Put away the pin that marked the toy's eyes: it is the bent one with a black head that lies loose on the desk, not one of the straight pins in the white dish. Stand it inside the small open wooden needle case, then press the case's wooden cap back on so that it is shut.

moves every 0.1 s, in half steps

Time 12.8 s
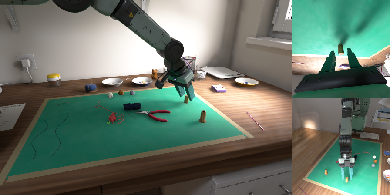C524 R542576428539586532436500577038e457484375

R497474501
hold
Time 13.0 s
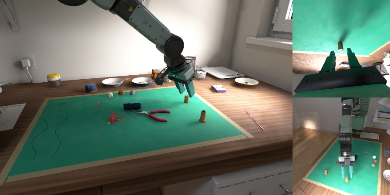C524 R542573428539586532436500577038e457481375

R500500500
hold
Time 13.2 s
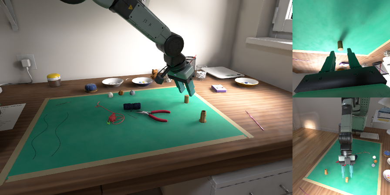C524 R542573428538587532436500577038e457481375

R500502500
hold
hold
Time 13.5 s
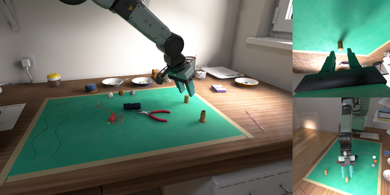C524 R542573428538587532436500577038e457481375

hold
R500510500
R500518500
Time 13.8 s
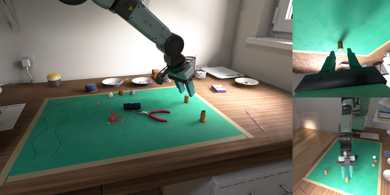C524 R542573428538587532436500577038e457482375

R499526502
R502524501
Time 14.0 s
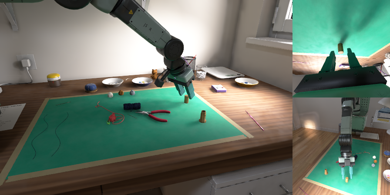C524 R542576428538587532436500577038e457484375

R500518500
R500510500
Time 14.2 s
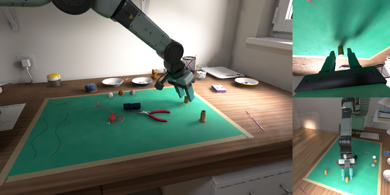C524 R542578428538587532436500577038e457486376

R502504501
hold
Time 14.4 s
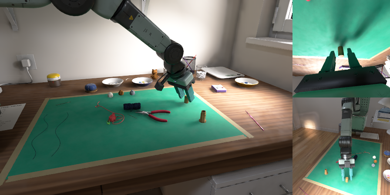C524 R542579428538587532436500577038e457487376

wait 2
R500500500500500500462
hold
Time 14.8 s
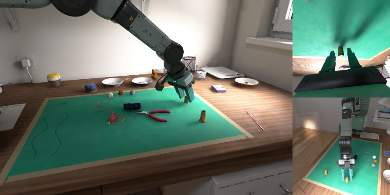C524 R542579428538587532436500577038e457487376

hold
hold
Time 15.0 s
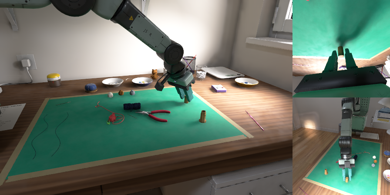C524 R542579428538587532436500577019e457487376

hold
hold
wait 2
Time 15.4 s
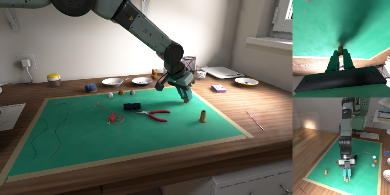C524 R542579428538587532436500577017e457487376

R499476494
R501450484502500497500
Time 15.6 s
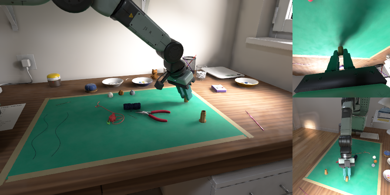C524 R542576428539586532436500577017e457485375

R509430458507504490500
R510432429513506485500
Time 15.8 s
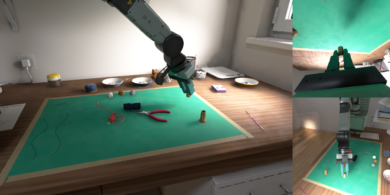C524 R543570424542585533437501577018e458476372

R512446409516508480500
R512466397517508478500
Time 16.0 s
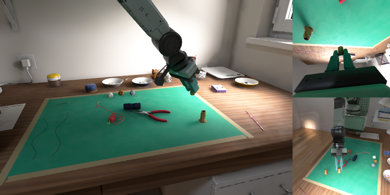C524 R544564415549579537439501579018e459467362

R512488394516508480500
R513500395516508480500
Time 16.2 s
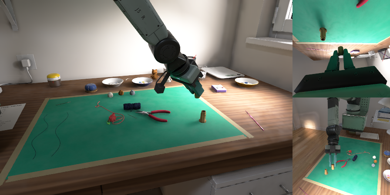C524 R545563401558571540442501582018e461465348

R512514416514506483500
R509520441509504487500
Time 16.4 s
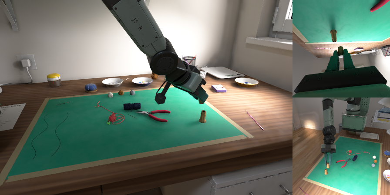C524 R546563394562567542444500583018e462467336

R504522466
R502516487
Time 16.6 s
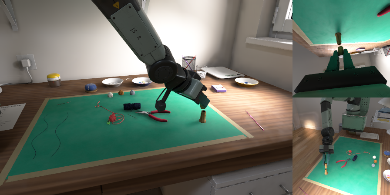C524 R546566390564564542444501583018e462471331

hold
hold
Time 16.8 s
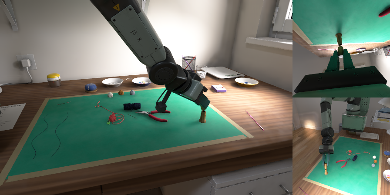C524 R547567389564564542444501583017e462472331

R498500499
hold
hold
